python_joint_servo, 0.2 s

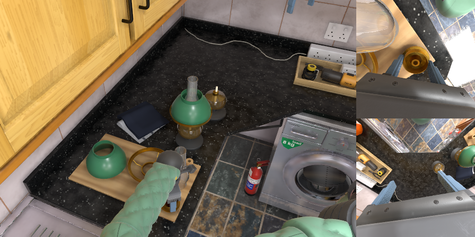R joints 140 48 -114 102 -57 98 -131, 689 -274 553, 0 0 -100, 0 100 0, 110. L joints 115 74 -135 128 -99 69 -57, 557 407 48, 0 0 -100, -94 34 0, 61. Torso joints 723. Base. Camera 53 752 1027, 58 -43 -69, -59 -81 1
right.servo_j([2.436, 0.846, -1.997, 1.779, -0.989, 1.709, -2.288])
right.gripper.move(0.110)
left.servo_j([2.001, 1.294, -2.355, 2.238, -1.719, 1.205, -0.991])
left.gripper.move(0.061)
torso.move(0.723)
base.move(0.000, 0.000, 0.000)

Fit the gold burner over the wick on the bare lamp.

right.servo_j([2.438, 0.845, -1.996, 1.777, -0.988, 1.711, -2.289])
left.servo_j([2.006, 1.301, -2.339, 2.242, -1.707, 1.224, -0.996])
left.gripper.move(0.056)
torso.move(0.721)
